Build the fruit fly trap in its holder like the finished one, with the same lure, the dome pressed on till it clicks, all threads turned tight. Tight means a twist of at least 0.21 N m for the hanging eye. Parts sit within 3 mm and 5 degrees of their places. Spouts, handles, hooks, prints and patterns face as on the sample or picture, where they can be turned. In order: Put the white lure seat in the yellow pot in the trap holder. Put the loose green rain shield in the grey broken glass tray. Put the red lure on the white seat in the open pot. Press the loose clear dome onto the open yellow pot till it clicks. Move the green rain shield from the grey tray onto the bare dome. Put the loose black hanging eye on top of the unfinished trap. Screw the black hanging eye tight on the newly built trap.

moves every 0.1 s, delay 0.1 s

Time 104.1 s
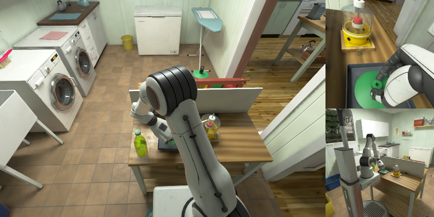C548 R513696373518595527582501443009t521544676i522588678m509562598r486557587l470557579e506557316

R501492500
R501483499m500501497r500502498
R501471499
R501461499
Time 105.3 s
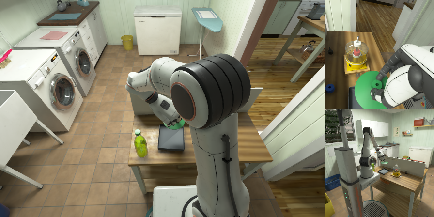C548 R517649374516595528584502445010t521544676i522588678m509563593r486560583l470558576e522538292

R547482505500495499500
R551490505500494499500
R552495505501493499500
R554496505501493499500
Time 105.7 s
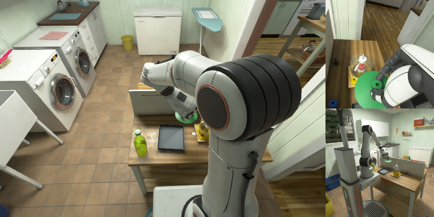C548 R534643376514595528587502451010t521544676i522588678m509563593r486560583l470558576e529535286

R553497505500494499500
R552497505500494498500
R549497505501494498500
R542498504501495499500
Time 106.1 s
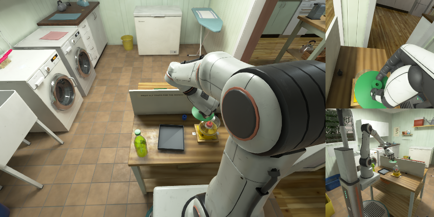C548 R557641379511595530592502461010t521544676i522588678m509563593r486560583l470558576e536533279

R529500503501497499500
R516502501500498498500
R507502500
hold
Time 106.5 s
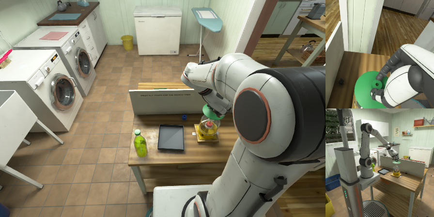C548 R570641380509595531594502466010t521544676i522588678m509563593r486560583l470558576e538532277

hold
hold
hold
hold
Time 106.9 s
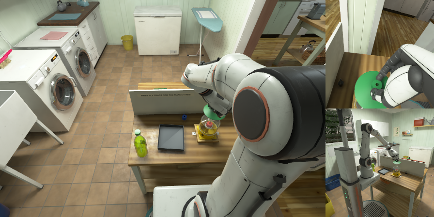C548 R571642380510594531594501467010t521544676i522588678m509563593r486560583l470558576e538532278

R500500500
hold
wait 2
R501505499
R501511499
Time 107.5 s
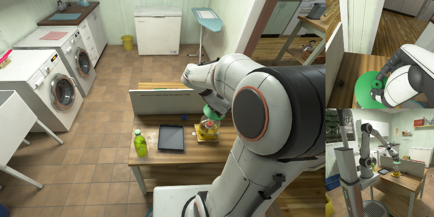C548 R571642380511594531594501467010t521544676i522588678m509563593r486560583l470558576e538532278

R500513499
R500510500500500501500
R500509499
R501510499
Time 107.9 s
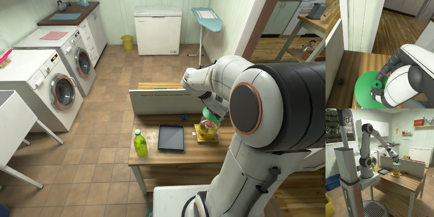C548 R571647381510595531594501467010t521544676i522588678m509563593r486560583l470558576e538533281

R500510499
R500510499
R500510499
R500510499
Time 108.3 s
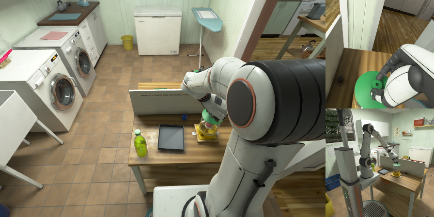C548 R571652380510595531594501466010t521544676i522588678m509563593r486560583l470558576e537533283

R500510499
R501508499
R501505500
hold
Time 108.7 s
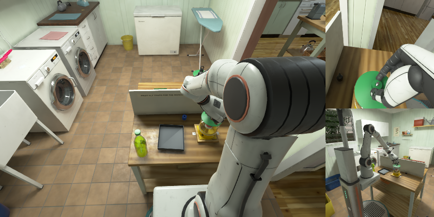C548 R571656380510595531594501466010t521544676i522588678m509563593r486560583l470558576e537534286

R500499499t502507499r499500499l500500499
hold
Rt502508498i500493498
R500501499t502511498i501491498m500500498r500501498l500501499
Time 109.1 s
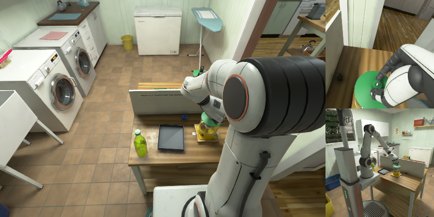C548 R571657381510595531594501466010t522544677i522588678m509563593r486559582l469558575e537534286

Rt501508498i501493498
Rt500502500i500498500m500500499r500501500l501500500
Rt499499500i500501500m500500502r500499501l500499501
Rt500498500i500501500m500500502
Rt500498500i500502500m500500501
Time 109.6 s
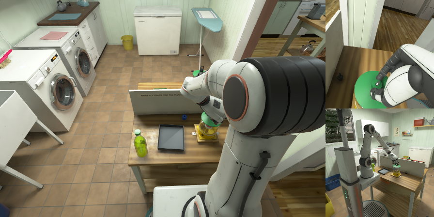C548 R571657381510595531594501466010t522544677i522589678m509563592r486560582l469558575e537534286

Rt500497500i500502500
Rt500495500i500505500m500500502r500500502l501499501
Rm500499507r500501505l501500503
Rt499498500i499503500r500500505l500501504
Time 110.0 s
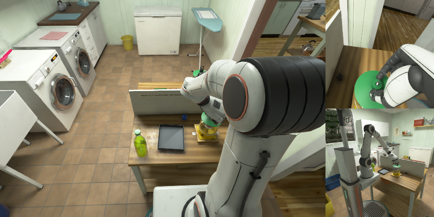C548 R571657380510595531594501466016t522540677i522592678m509563594r486559583l469558575e537534286

Rm499499507r500500505l500500504
hold
Rm500500503r500500503l501500502
R500498500m500500503r500500503l501500502
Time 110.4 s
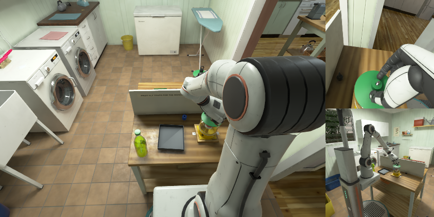C548 R571657380510595531594501466019t521538677i522595678m509561602r486559589l469557580e537534286

R500492500
R501484500t500498500i500501500r500499502l500499502
R502477501500503501500m500501501
R504474502500506502500r500499501
